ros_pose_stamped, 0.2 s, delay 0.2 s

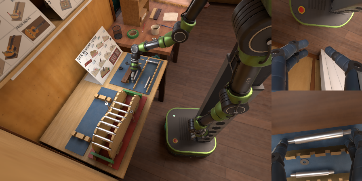R 517 -226 826, -1 0 -100, -34 -94 0, 121, tips 0 -69 148, 12 73 147, -12 65 149. L 34 220 661, 0 0 -100, -100 0 0, 34, tips 0 26 146, 12 -25 147, -12 -25 147. Base. Camera 336 603 1846, 14 -55 -83, -99 -9 -10
right_pose: {position: {x: 0.5169, y: -0.2264, z: 0.8262}, orientation: {x: -0.985, y: 0.173, z: 0.003, w: 0.001}}
right_gripper: {position: 0.1206}
right_thumb: {thumb_x: 0.0000, thumb_y: -0.0685, thumb_z: 0.1479}
right_index: {index_x: 0.0115, index_y: 0.0733, index_z: 0.1470}
right_middle: {middle_x: -0.0115, middle_y: 0.0651, middle_z: 0.1492}
left_pose: {position: {x: 0.0343, y: 0.2202, z: 0.6606}, orientation: {x: 0.707, y: -0.707, z: -0.002, w: 0.000}}
left_gripper: {position: 0.0336}
left_thumb: {thumb_x: 0.0000, thumb_y: 0.0257, thumb_z: 0.1456}
left_index: {index_x: 0.0115, index_y: -0.0250, index_z: 0.1466}
left_middle: {middle_x: -0.0115, middle_y: -0.0250, middle_z: 0.1466}
base: {forward: 0.0000, left: 0.0000, turn_left: 0.000}

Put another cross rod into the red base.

right_pose: {position: {x: 0.5174, y: -0.2093, z: 0.8702}, orientation: {x: -0.993, y: 0.117, z: 0.003, w: 0.003}}
right_gripper: {position: 0.1032}
right_thumb: {thumb_x: 0.0000, thumb_y: -0.0600, thumb_z: 0.1500}
right_index: {index_x: 0.0115, index_y: 0.0584, index_z: 0.1509}
right_middle: {middle_x: -0.0115, middle_y: 0.0596, middle_z: 0.1506}
left_pose: {position: {x: 0.0346, y: 0.2200, z: 0.6607}, orientation: {x: 0.707, y: -0.707, z: -0.002, w: 0.000}}
left_gripper: {position: 0.0341}
left_thumb: {thumb_x: 0.0000, thumb_y: 0.0262, thumb_z: 0.1458}
left_index: {index_x: 0.0115, index_y: -0.0253, index_z: 0.1467}
left_middle: {middle_x: -0.0115, middle_y: -0.0253, middle_z: 0.1467}
base: {forward: -0.0001, left: -0.0001, turn_left: 0.000}
